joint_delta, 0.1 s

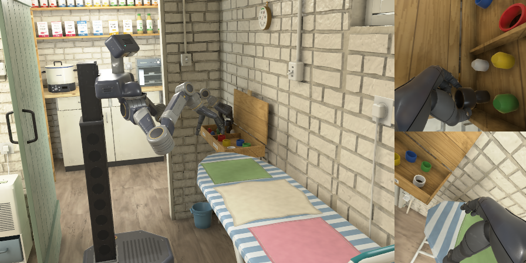R joints 70 76 -60 123 66 -96 41, 423 -265 177, 0 0 -100, 100 0 0, 96, tips 15 -12 123, 21 106 124, 4 106 125, -13 107 122, -28 104 102. L joints 35 61 -46 64 49 -63 -53, 699 292 73, 38 32 -86, -64 77 0, 26, tips 15 -18 124, 15 -73 125, 6 -45 63, -10 -42 56, -22 -42 51. Torso joints 498. Base. Camera -19 -1925 651, 22 94 -26, 97 -23 -3

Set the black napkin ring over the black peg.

L498497499498498504500485t501488498i501512498m500500500r500500500l500500500 B500500500
